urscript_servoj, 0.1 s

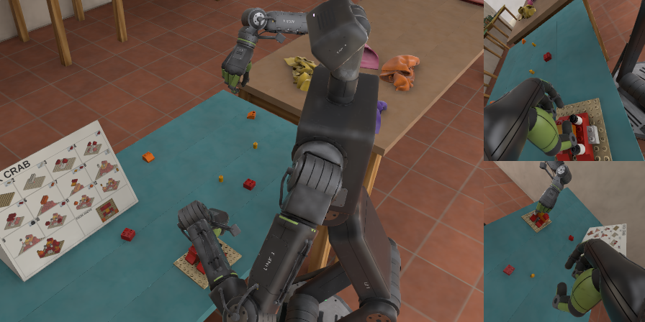R joints 68 88 -55 122 -60 73 137, 331 -289 335, 0 -1 -100, 26 97 -1, 14, tips 17 26 106, 17 67 108, 7 43 74, -10 40 66, -21 39 59. L joints 16 46 -42 122 73 -73 -48, 280 119 88, -2 0 -100, 13 99 0, 13, tips 18 -27 106, 17 -67 108, 7 -44 72, -10 -40 62, -21 -39 58. Torso joints 476. Base. Camera 29 981 1164, 17 -74 -65, -97 -25 4
servoj([1.1836, 1.5424, -0.9658, 2.1300, -1.0459, 1.2725, 2.3995]) # right
rq_move(218) # right
set_thumb([0.017, 0.026, 0.106]) # right
set_index([0.017, 0.067, 0.108]) # right
set_middle([0.007, 0.043, 0.074]) # right
set_ring([-0.010, 0.040, 0.066]) # right
set_little([-0.021, 0.039, 0.059]) # right
servoj([0.2791, 0.8067, -0.7264, 2.1273, 1.2749, -1.2763, -0.8450]) # left
rq_move(220) # left
set_thumb([0.018, -0.027, 0.106]) # left
set_index([0.017, -0.067, 0.108]) # left
set_middle([0.007, -0.044, 0.072]) # left
set_ring([-0.010, -0.040, 0.062]) # left
set_little([-0.021, -0.039, 0.058]) # left
set_torso([0.476])
set_base([0.000, 0.000, 0.0000])

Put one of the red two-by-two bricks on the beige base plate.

rq_move(217) # right
set_ring([-0.010, 0.041, 0.065]) # right
servoj([0.2880, 0.8110, -0.7213, 2.1392, 1.2840, -1.2873, -0.8325]) # left
set_thumb([0.018, -0.027, 0.107]) # left
set_middle([0.007, -0.044, 0.074]) # left
set_ring([-0.010, -0.040, 0.064]) # left
set_little([-0.021, -0.040, 0.058]) # left
